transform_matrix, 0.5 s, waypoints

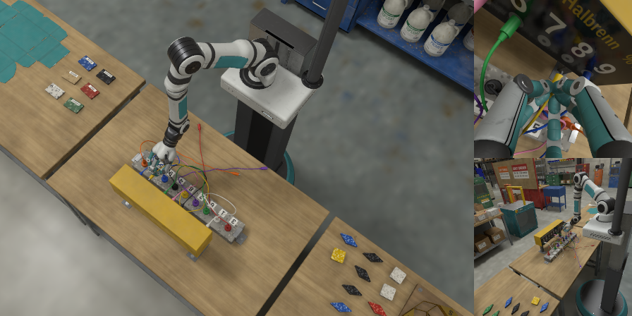R 560 -141 161, 68 0 -73, -22 -95 -21, 8, tips 0 -12 145, 9 -3 144, 6 9 144, -6 11 145, -11 -6 145. Base. Camera 1022 525 1965, -37 -22 -90, -61 79 6
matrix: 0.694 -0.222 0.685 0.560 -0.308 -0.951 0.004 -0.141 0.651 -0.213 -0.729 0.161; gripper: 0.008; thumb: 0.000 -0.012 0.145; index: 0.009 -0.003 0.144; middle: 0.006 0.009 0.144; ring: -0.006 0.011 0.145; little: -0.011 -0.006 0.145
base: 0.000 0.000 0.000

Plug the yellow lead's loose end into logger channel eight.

matrix: 0.695 -0.221 0.684 0.560 -0.306 -0.952 0.004 -0.139 0.651 -0.212 -0.729 0.159; gripper: 0.000; thumb: 0.000 -0.008 0.143; index: 0.003 -0.001 0.141; middle: 0.003 0.005 0.141; ring: -0.003 0.005 0.141; little: -0.005 -0.002 0.141
